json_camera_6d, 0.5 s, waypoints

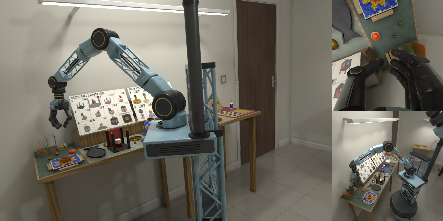R -687 93 1448, 1 98 18, -98 4 -18, 14, tips 0 -20 176, 30 17 178, 0 17 178, -30 18 179. Base. Camera 502, -9 -98 -20
{"arm": {"position": [-0.687, 0.093, 1.448], "rotation": [0.188, 0.175, -0.967, -0.982, 0.039, -0.184], "gripper": 0.014, "thumb": [0.000, -0.020, 0.176], "index": [0.030, 0.017, 0.178], "middle": [0.000, 0.017, 0.178], "ring": [-0.030, 0.018, 0.179]}, "base": [0.000, 0.000, 0.000]}

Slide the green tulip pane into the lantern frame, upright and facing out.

{"arm": {"position": [-0.805, 0.136, 1.457], "rotation": [0.566, 0.116, -0.816, -0.824, 0.066, -0.562], "gripper": 0.014, "thumb": [0.000, -0.021, 0.176], "index": [0.030, 0.018, 0.178], "middle": [0.000, 0.017, 0.178], "ring": [-0.030, 0.018, 0.179]}, "base": [0.000, 0.000, 0.000]}
